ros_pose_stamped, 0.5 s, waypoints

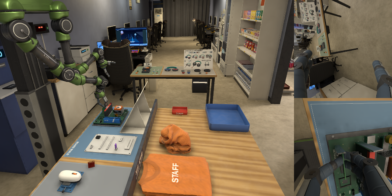R 306 256 889, 23 -1 -97, 97 -1 23, 0, tips 0 -6 143, 12 5 146, -12 5 145. L 264 634 1123, 33 71 -62, -25 -56 -79, 126, tips 0 75 145, 12 -74 147, -12 -74 147. Base. Camera 987 -1220 1624, -18 90 -39, 98 17 -5
right_pose: {position: {x: 0.3056, y: 0.2555, z: 0.8890}, orientation: {x: 0.705, y: 0.700, z: 0.080, w: 0.085}}
right_gripper: {position: 0.0000}
right_thumb: {thumb_x: 0.0000, thumb_y: -0.0059, thumb_z: 0.1426}
right_index: {index_x: 0.0115, index_y: 0.0050, index_z: 0.1455}
right_middle: {middle_x: -0.0115, middle_y: 0.0052, middle_z: 0.1454}
left_pose: {position: {x: 0.2643, y: 0.6341, z: 1.1230}, orientation: {x: -0.880, y: 0.189, z: -0.093, w: 0.426}}
left_gripper: {position: 0.1261}
left_thumb: {thumb_x: 0.0000, thumb_y: 0.0752, thumb_z: 0.1454}
left_index: {index_x: 0.0115, index_y: -0.0741, index_z: 0.1465}
left_middle: {middle_x: -0.0115, middle_y: -0.0741, middle_z: 0.1465}
base: {forward: 0.0000, left: 0.0000, turn_left: 0.000}

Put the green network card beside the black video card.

right_pose: {position: {x: 0.3063, y: 0.2526, z: 0.8721}, orientation: {x: 0.703, y: 0.701, z: 0.083, w: 0.083}}
right_thumb: {thumb_x: 0.0000, thumb_y: 0.0290, thumb_z: 0.1146}
right_index: {index_x: 0.0115, index_y: -0.0273, index_z: 0.1243}
right_middle: {middle_x: -0.0115, middle_y: -0.0272, middle_z: 0.1243}
left_pose: {position: {x: 0.2638, y: 0.6345, z: 1.1228}, orientation: {x: -0.881, y: 0.192, z: -0.093, w: 0.422}}
base: {forward: -0.0008, left: 0.0008, turn_left: 0.000}
